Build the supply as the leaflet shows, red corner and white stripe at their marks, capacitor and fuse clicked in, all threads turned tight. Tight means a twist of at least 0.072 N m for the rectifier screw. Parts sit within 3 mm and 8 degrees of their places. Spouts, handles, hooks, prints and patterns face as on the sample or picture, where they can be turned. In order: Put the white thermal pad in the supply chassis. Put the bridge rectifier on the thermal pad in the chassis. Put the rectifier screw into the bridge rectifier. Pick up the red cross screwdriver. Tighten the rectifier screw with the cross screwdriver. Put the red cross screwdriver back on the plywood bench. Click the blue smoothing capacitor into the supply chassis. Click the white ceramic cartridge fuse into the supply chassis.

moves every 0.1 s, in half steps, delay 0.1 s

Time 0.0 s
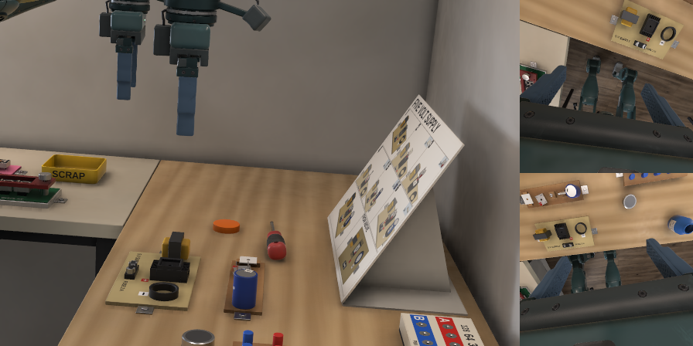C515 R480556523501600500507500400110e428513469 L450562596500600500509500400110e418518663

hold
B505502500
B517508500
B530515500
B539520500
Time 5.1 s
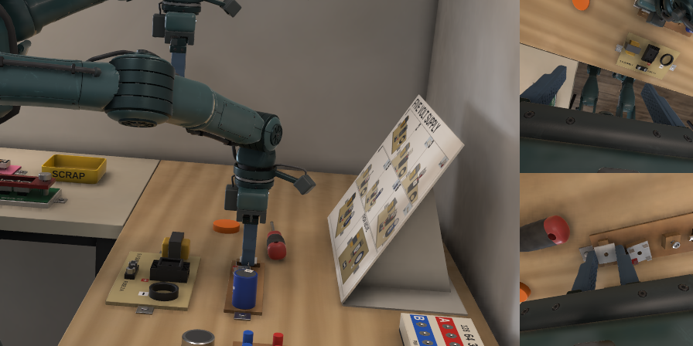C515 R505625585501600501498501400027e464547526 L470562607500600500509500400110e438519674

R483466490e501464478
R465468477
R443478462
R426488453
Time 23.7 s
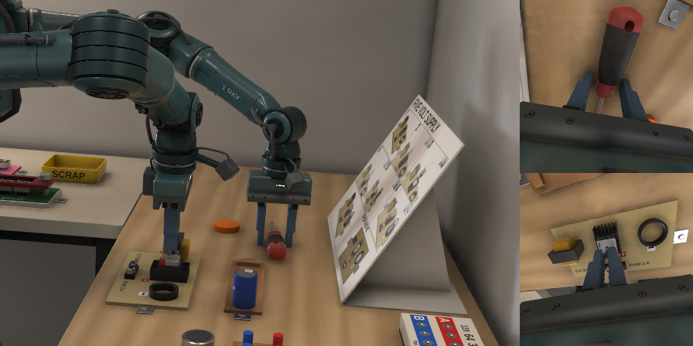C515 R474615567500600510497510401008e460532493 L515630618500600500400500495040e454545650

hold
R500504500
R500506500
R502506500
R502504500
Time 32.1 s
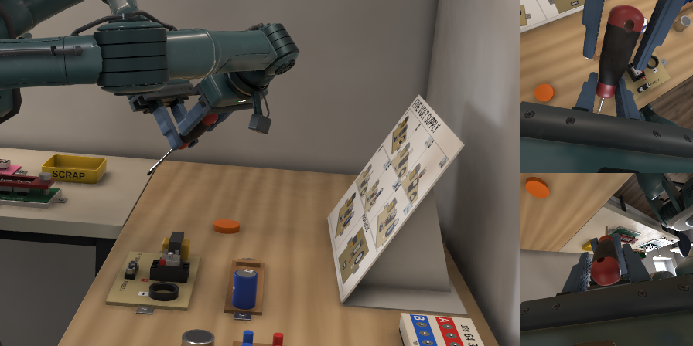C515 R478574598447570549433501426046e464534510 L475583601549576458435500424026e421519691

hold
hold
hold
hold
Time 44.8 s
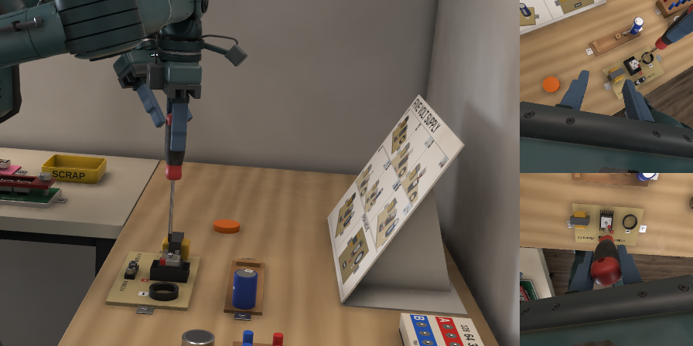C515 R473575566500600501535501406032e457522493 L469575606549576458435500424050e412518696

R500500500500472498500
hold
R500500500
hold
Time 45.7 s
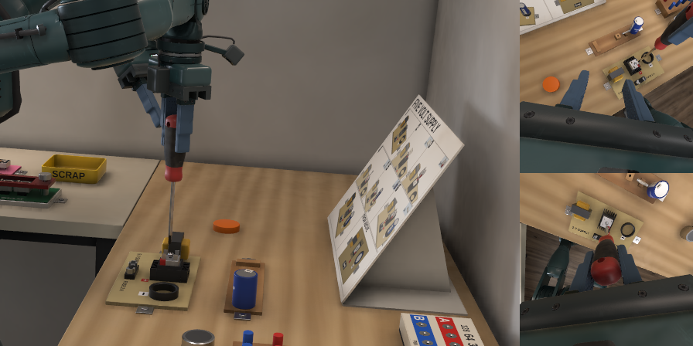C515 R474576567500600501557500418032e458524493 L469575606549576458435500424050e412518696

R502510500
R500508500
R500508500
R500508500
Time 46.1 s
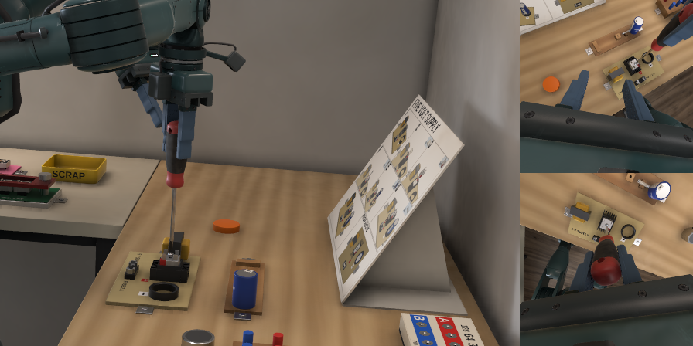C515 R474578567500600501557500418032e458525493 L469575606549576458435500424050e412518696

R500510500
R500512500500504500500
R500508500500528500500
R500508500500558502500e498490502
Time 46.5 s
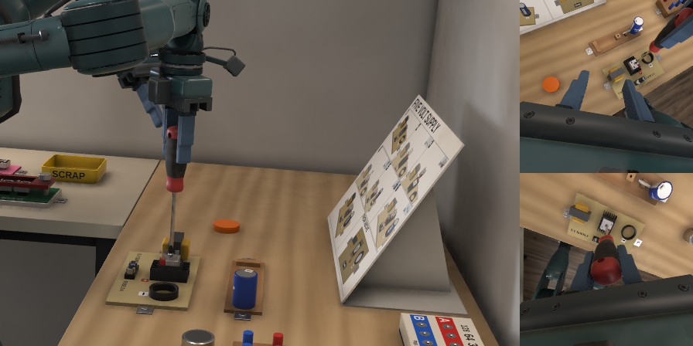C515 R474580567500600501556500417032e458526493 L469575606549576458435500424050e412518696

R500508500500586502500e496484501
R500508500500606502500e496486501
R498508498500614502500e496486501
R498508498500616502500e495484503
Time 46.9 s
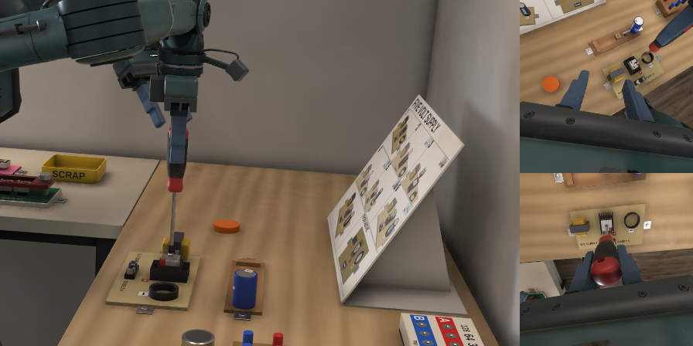C515 R474580567500600500500500400032e458523494 L469575606549576458435500424050e412518696

R498508500500618502500
R498510500500618502500
R498510500500616502500
R498510500500616502500e493480505
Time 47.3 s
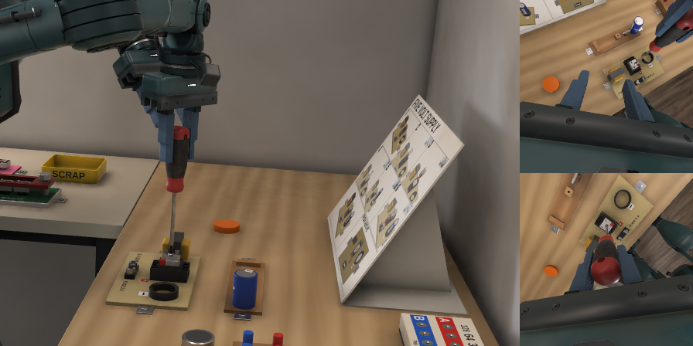C515 R474580567500600501431501428032e456519494 L469575606549576458435500424050e412518696

R498510500500616502500e491474507
R498510500500616502500
R498510500500618502500
R498510500500618502500
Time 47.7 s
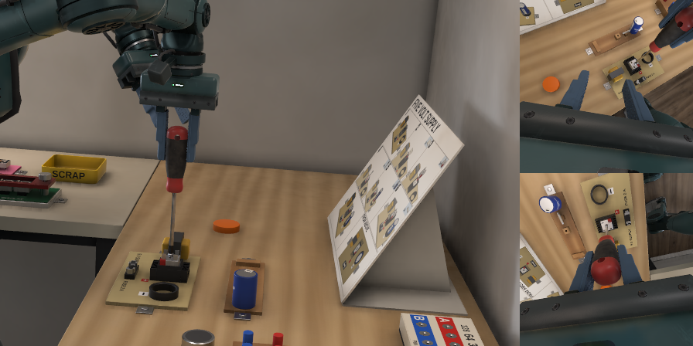C515 R474580566500600501401500516032e454514495 L469575606549576458435500424050e412518696

R496510499500618502500e490476511
R496510501500616502500e488472512
R496510501498616502500
R498510502500616502500
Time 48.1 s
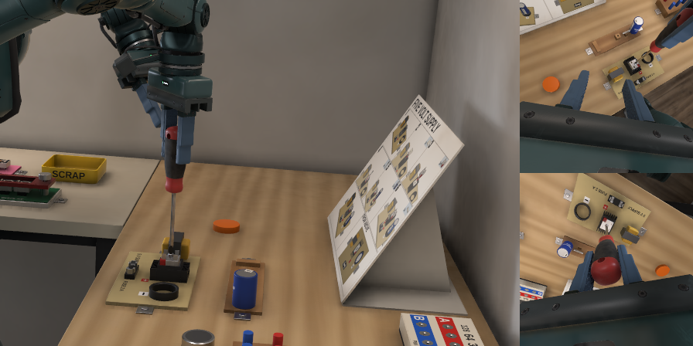C515 R474580566501600501449500586032e452508496 L469575606549576458435500424050e412518696

R498510500500618502500
R498510500500616502500
R498510502500616502500e485468522
R498510502498614502500
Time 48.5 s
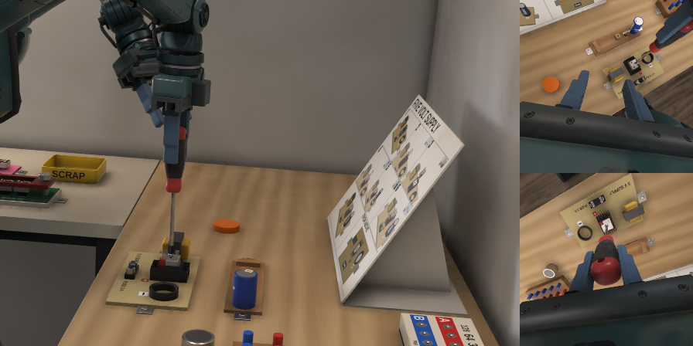C515 R474579567501600501533499594032e449503499 L469575606549576458435500424050e412518696

R498510502498598502500
R498510500500576502500
R498510498500544502500
R498510498500516502500
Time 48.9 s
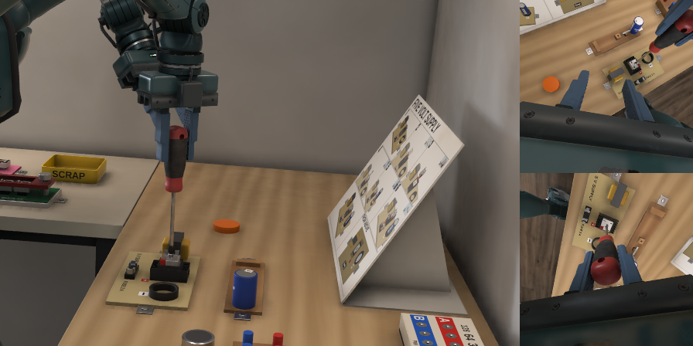C515 R474579567501600500587499550032e446496503 L469575606549576458435500424050e412518696

hold
hold
R500500500500478502500
R500490500500452502500
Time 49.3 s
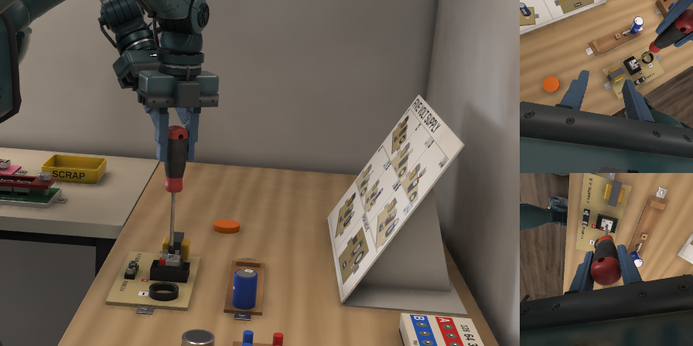C515 R474579567501600501590499544032e445496503 L469575606549576458435500424050e412518696

R500488500500420502500
R500492500502394500500
R500498498502384500500
R500500498502384500500e514526484
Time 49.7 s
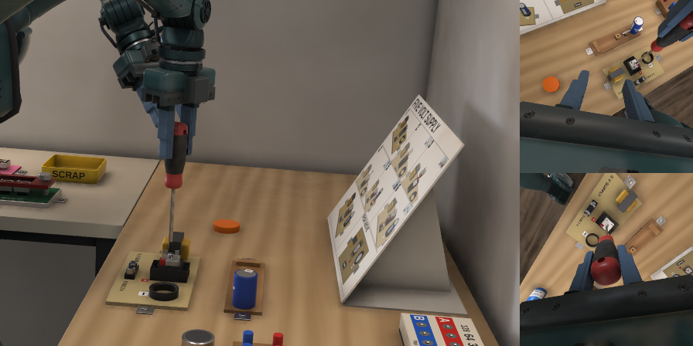C515 R474578567500600500552500585032e448501500 L469575606549576458435500424050e412518696

R500500498502382498500
R502500500502384498500
R502500500500384500500
R502500500500382500500
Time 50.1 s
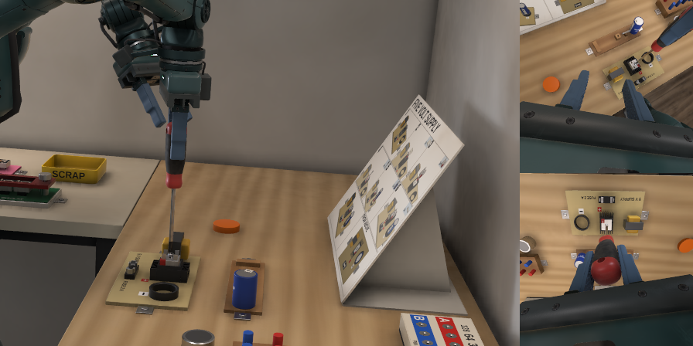C515 R474578567500600501468499595032e452507496 L469575606549576458435500424050e412518696

R500500500502380500500e509524491
R500500500502382500500
R500500500502382498500
R502500500500382498500
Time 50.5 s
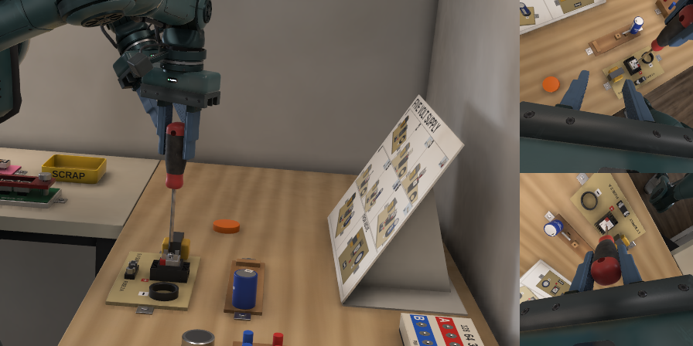C515 R474578567499600500406499535032e454513495 L469575606549576458435500424050e412518696

R502500500500382500500e508522497
R500500500500382500500
R500500502502382500500
R500500502500382500500e506516499
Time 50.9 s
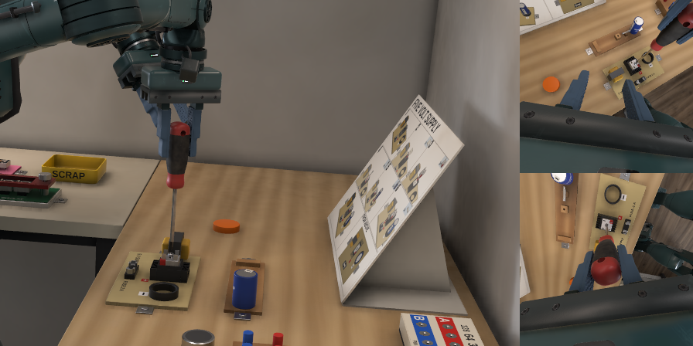C515 R474578567500600500414500449032e456519494 L469575606549576458435500424050e412518696

R500500500500384500500
R498498502500382500500
R500500502502380500500
R500502500502386500500e503514496
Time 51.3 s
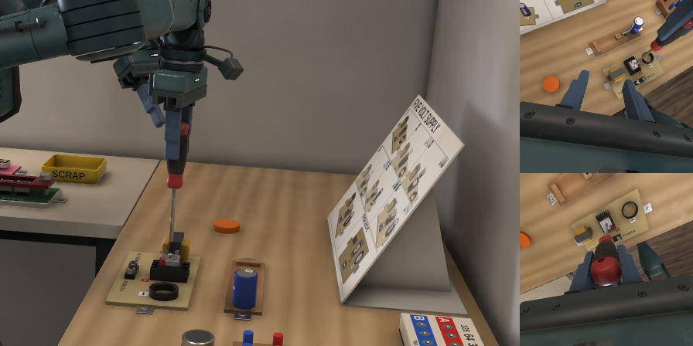C515 R474578567500600500485500401032e458523494 L469575606549576458435500424050e412518696

R498510500500406500500
R498516500500438500500
R500512500500492500500
R500506500500546500500
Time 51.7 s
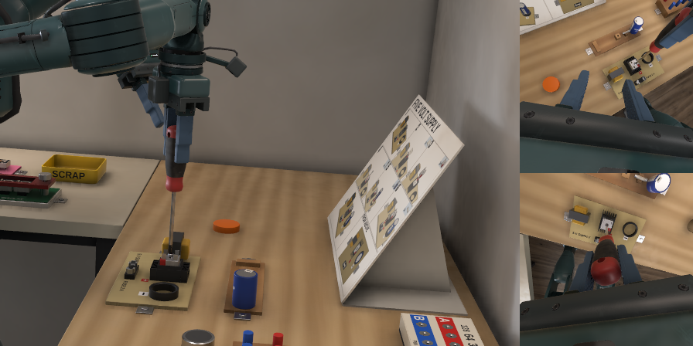C515 R474580567500600500551500414032e459526493 L469575606549576458435500424050e412518696

R500506500500586500500
R500506500500608502500e496484501
R502506500500616502500
R500506500500618502500
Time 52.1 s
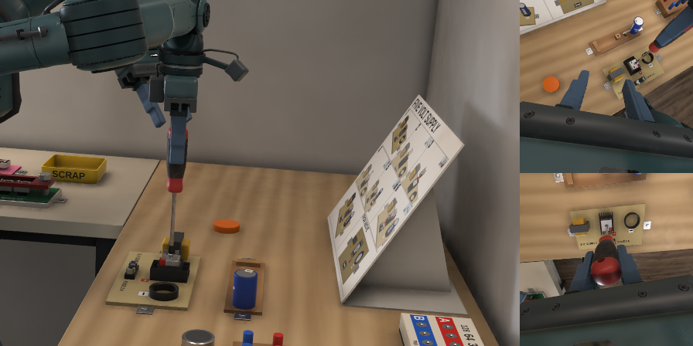C515 R474580567500600500500500400032e458524493 L469575606549576458435500424050e412518696

R500506498500620500500
R500506498500620500500e494478503
R500506498500618502500
R500506500498618502500
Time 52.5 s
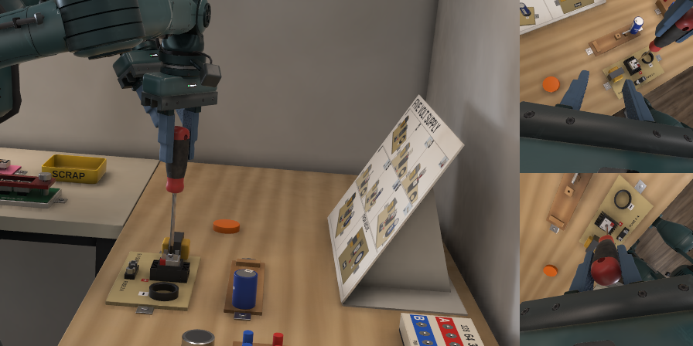C515 R474580567500600501424500435032e457521494 L469575606549576458435500424050e412518696

R498506500498618500500
R498506500498618500500e491476505
R498506500500618500500
R498506500500618502500
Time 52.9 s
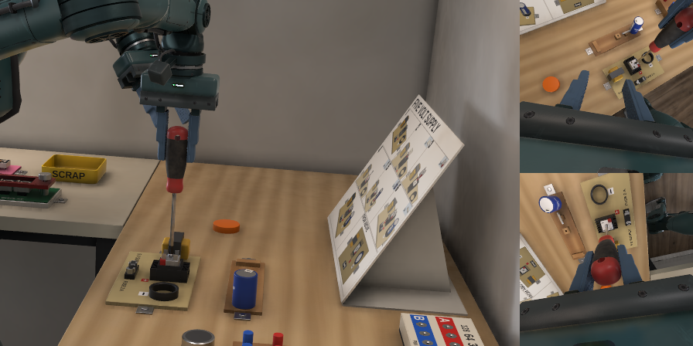C515 R474580567500600500401500516032e455516494 L469575606549576458435500424050e412518696

R498506500500620502500e491474507
R498506500500618502500
R498506502498618500500
R498506502498620502500
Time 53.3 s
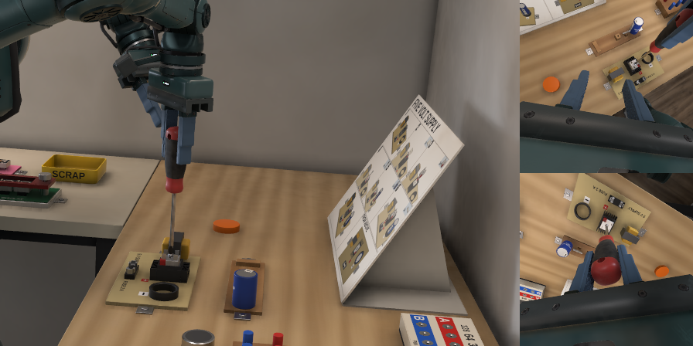C515 R474580566500600501448500586032e453510496 L469575606549576458435500424050e412518696

R500506502500618502500e486472514
R500504500500618502500
R500504502498618500500
R500504502498616500500
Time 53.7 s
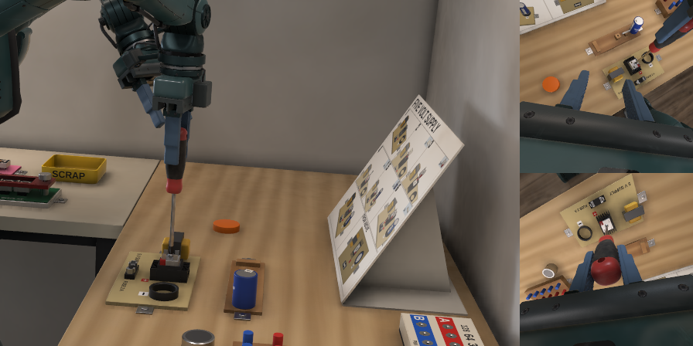C515 R474580567500600500532500595032e450505498 L469575606549576458435500424050e412519696

R500504502500598500500
R500504500500576500500
R500504500500544502500
R500504500500516502500
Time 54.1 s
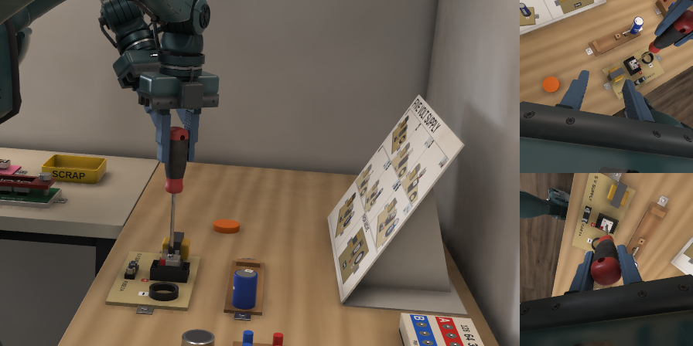C515 R474580567500600500584500555032e448499502 L469575606549576458435500424050e412519696

hold
hold
R500496500500480500500
R500488500500452500500e503504492
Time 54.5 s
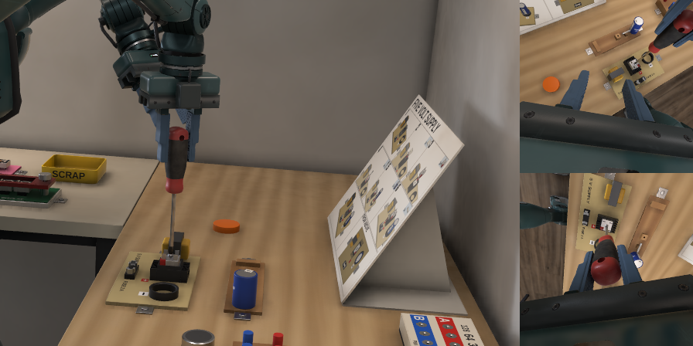C515 R474580567500600500590500544032e447499502 L469575606549576458435500424050e412519696

R500488500502422500500e508514487
R500494500502398500500e515526482
R500500498500384500500
R500500498500382500500
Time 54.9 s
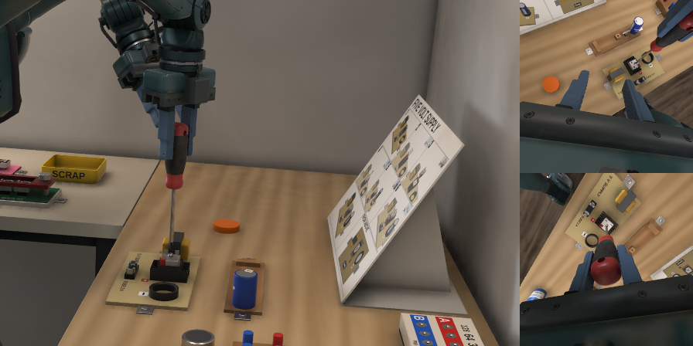C515 R474578567500600500553500585032e449502499 L469575606549576458435500424050e412518696

R500500498502382500500
R500498498502382500500e510526487
R500500498502382500500
R500500500502382500500
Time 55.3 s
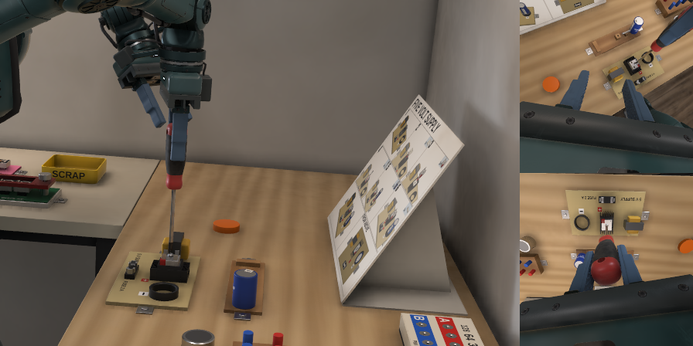C515 R474578567500600500468500595032e452509496 L469575606549576458435500424050e412518696

R502500500502382500500e511524493
R502500500502384498500
R502500500500382498500
R500500500500380500500
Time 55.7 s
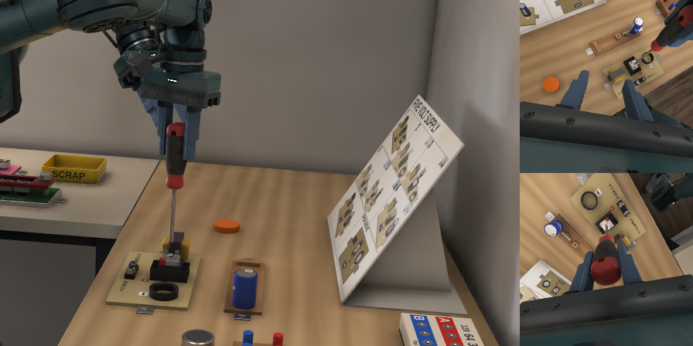C515 R474578566500600501406500535032e455515494 L469575606549576458435500424050e412518696

R500498500500382500500e506518499
R502500500502382500500
R500500502502382500500
R500500502500382500500e506518499
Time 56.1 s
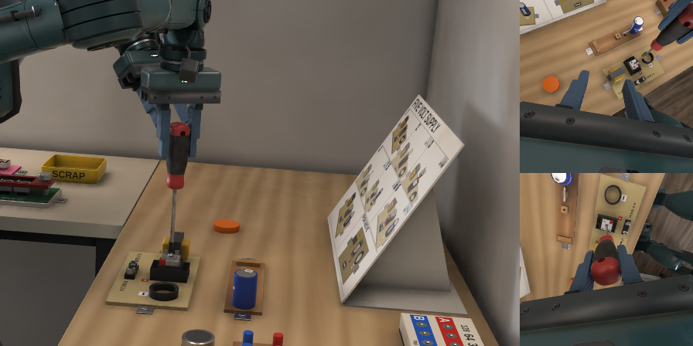C515 R474578566500600500409500459032e456520493 L469575606549576458435500424050e412518696

R500500502500382500500
R500500502500382500500
R500500502500382500500e504516499
R498500502502386500500
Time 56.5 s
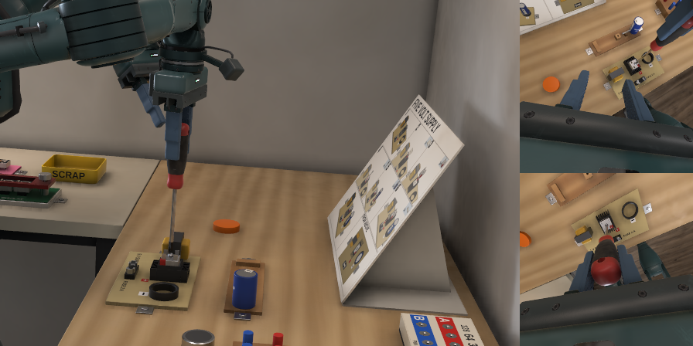C515 R474578567500600500486500401032e458524494 L469575606549576458435500424050e412518696

R498508500502408500500
R500516500500436500500
R500512500500492500500
R500504500500546500500e498490500
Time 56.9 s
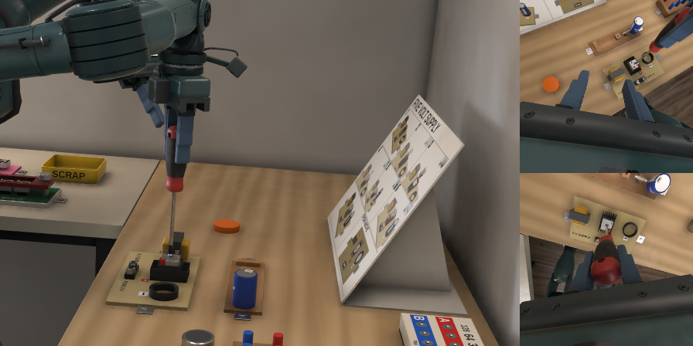C515 R474580567500600500552501414032e459528493 L469575606549576458435500424050e412519696

R500504500500586500500
R500504500500608500500
R500504498500616500500
R502504498500618500500e494480501
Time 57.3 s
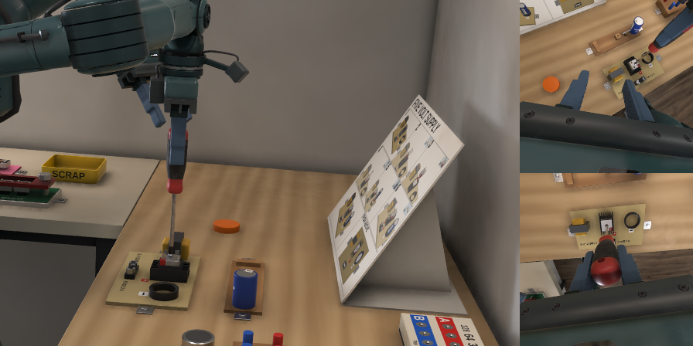C515 R474580567500600500500500400032e458526493 L469575606549576458435500424050e412518696

R500504498500616502500
R500504498498616502500
R500504500498618500500
R498504498498618500500e494478503
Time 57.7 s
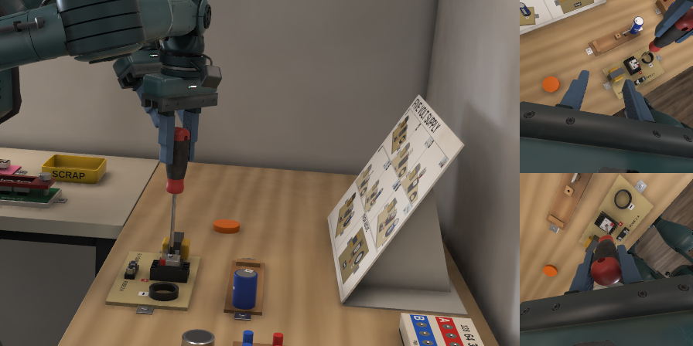C515 R474580567500600501424500435032e457522493 L469575606549576458435500424050e412518696

R498504498498616500500
R498504498498618502500
R498504500498618502500e493476507
R498504500498618502500
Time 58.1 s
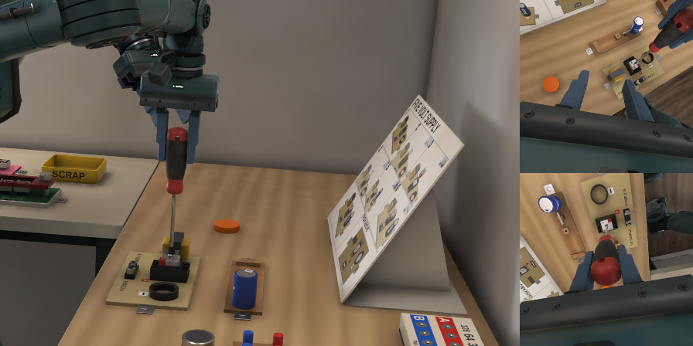C515 R474580567500600501401500516032e456518494 L469575606549576458435500424050e412518696

R498504500498616502500
R498504500500616502500e491474509
R498504500500618502500
R498504502498618500500
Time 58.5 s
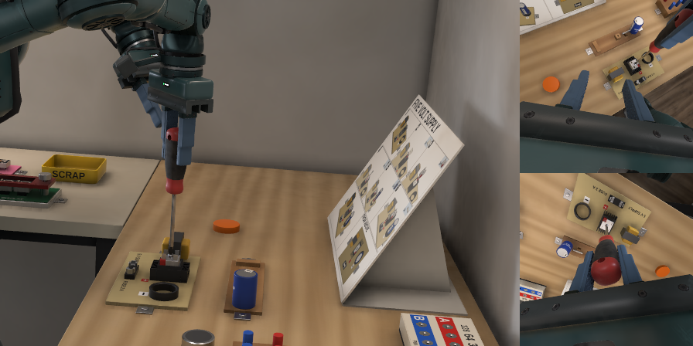C515 R474580566500600501449500586032e454512495 L469575606549576458435500424050e412518696

R497504504498616502500
R500504502500618502500
R500504502500616502500e486470514
R500504502500612500500
